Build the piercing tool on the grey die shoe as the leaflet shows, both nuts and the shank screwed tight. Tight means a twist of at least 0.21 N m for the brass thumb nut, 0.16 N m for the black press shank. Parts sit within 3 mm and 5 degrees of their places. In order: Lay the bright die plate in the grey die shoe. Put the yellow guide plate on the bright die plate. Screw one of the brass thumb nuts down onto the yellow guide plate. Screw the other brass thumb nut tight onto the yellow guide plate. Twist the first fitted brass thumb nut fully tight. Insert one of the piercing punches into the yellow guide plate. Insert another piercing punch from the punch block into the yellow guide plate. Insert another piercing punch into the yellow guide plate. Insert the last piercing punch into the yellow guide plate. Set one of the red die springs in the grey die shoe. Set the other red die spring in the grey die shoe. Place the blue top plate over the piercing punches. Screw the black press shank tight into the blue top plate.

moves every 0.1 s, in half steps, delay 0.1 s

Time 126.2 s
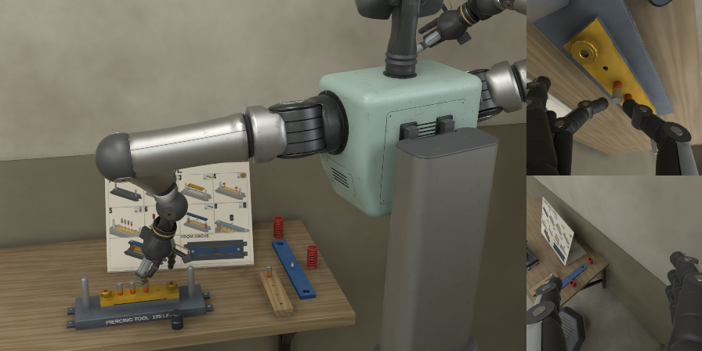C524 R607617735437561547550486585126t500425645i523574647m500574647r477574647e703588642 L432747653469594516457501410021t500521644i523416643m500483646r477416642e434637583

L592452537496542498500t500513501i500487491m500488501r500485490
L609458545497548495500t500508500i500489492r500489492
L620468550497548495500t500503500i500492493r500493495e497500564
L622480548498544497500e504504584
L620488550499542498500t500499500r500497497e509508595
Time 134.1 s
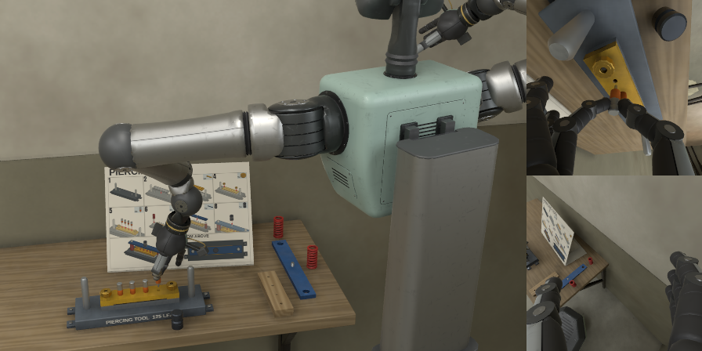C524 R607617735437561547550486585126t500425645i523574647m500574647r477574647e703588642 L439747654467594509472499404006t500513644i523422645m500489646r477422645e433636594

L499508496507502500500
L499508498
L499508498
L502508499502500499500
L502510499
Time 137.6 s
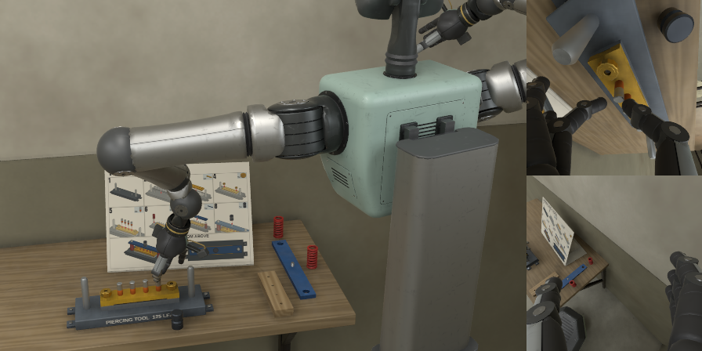C524 R607617735437561547550486585126t500425645i523574647m500574647r477574647e703588642 L441747656469594516466505406022t500521644i523416642m500481646r477417642e433636589

L575484597502542496500t500512500i500489492m500489500r500490493e502496585
L579496606502540499500t500513500i500491493m500489500r500492495
L584498600500538500500t500512500m500489500r500495497
L597496587500540500500t500508500i500496497r500495496
L611498568500542500500e527510595
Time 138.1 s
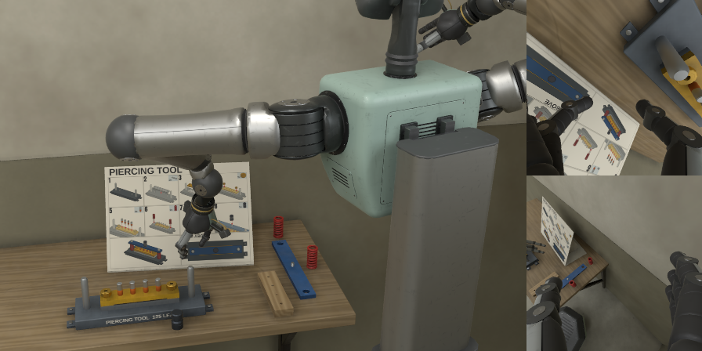C524 R607617735437561547550486585126t500425645i523574647m500574647r477574647e703588642 L461742681481595526434508425056t500538645i523400631m500464646r477400632e435636609

L619498545501540502500r500496496e533510589
L630498528499540503500r500496496e536512586
L631500516498540501500e543514582
L633502512498542501500e547516581
L630504518499542503500e557516585
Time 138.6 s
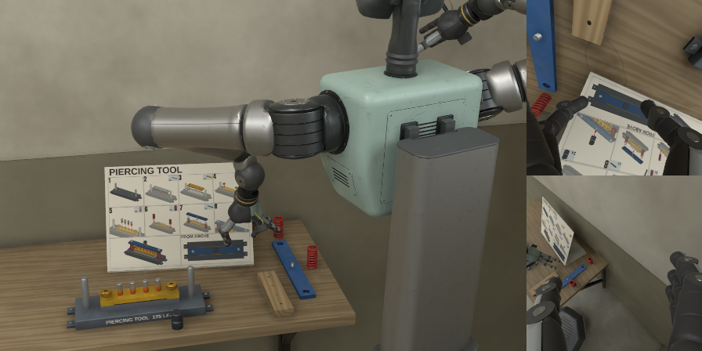C524 R608617735437561547550486585126t500425645i523574647m500574647r477574647e703588641 L494742693491595531411507455064t500542645i523397629m500460646r477400632e444639633

L625504529501544504500
L624508542501548504500
L616510547502546506500
L603510546503544505500e574510564
L580510540505536504500e560504546
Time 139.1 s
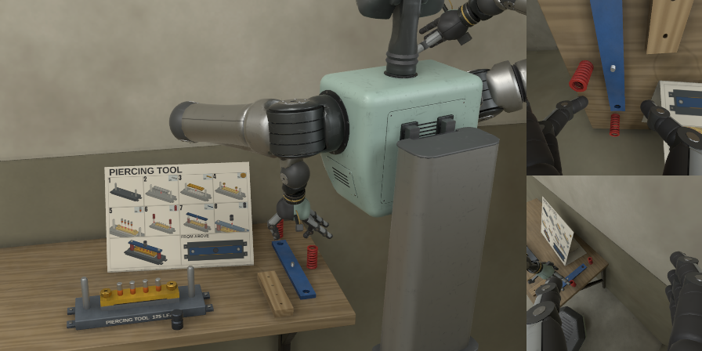C524 R608617735437561547550486585126t500425645i523574647m500574647r477574647e703588641 L528744702501595532400502496064t500542645i523397629m500460646r477400632e464644656

L551518526504524502500e542510527
L524526510503512501500e524518510
L507520500e509512503
L499506498
hold
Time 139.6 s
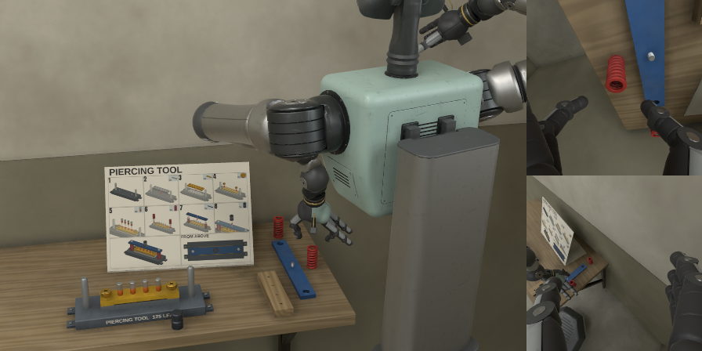C524 R608617735437561547550486585126t500425645i523574647m500574647r477574647e703588641 L541750708505594534401500516064t500542645i523397629m500460646r477400632e474647662

hold
hold
hold
L497498495
hold
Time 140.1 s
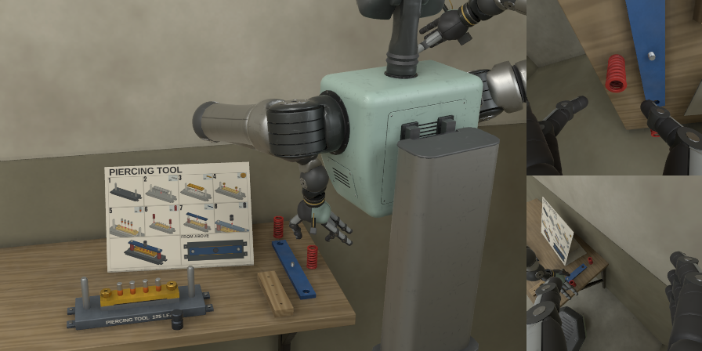C524 R608617735437561547550486585126t500425645i523574647m500574647r477574647e703588641 L541750709505594534401500516064t500542645i523397629m500460646r477400632e474647662

hold
L499498496
hold
hold
L498516497t500496500m500503500r500497497
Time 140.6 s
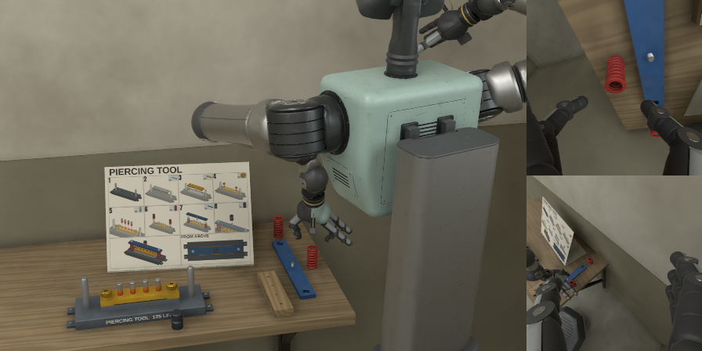C524 R608617735437561547550486585126t500425645i523574647m500574647r477574647e703588641 L541749708505594534401500516064t500542645i523397629m500460646r477400632e473647662

L498532497t500495500m500505500
L499542496
L499542496t500495500m500505500
L498534497t500495500m500505500
L499522498500500500500t500495500m500505500
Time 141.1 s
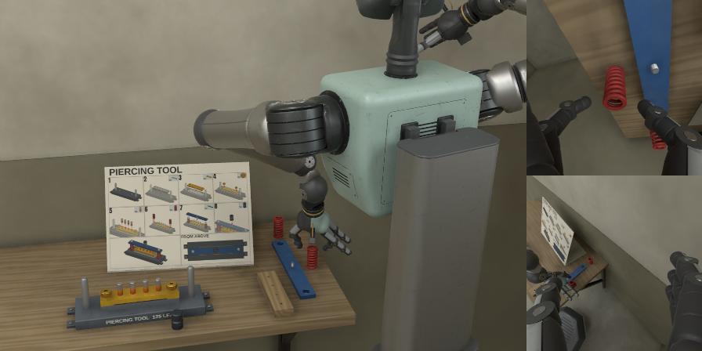C524 R608617735437561547550486585126t500425645i523574647m500574647r477574647e703588641 L541758708505594534401500516056t500538645i523397629m500465646r477401633e475652661

L499510498t500495500m500505500
L499502496t500495500m500505500
Lt500495500m500505500
Lt500495500m500505500
Lt500495500m500505500
